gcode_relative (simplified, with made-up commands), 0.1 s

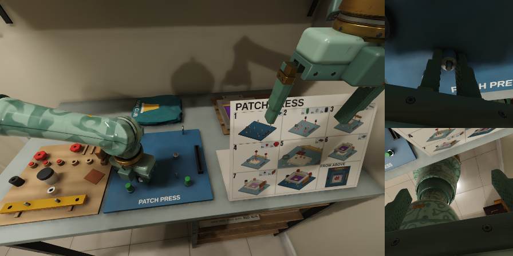R 374 -187 325, 0 -1 -100, 1 -100 1, 110. L 401 166 31, 0 0 -100, -25 -97 0, 19. Base. Camera 175 2 490, 71 1 -71, 2 -100 0

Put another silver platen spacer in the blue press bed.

T2 G91 G1 X0.0 Y0.0 Z0.0 A0.0 B0.0 C0.0 S29.1
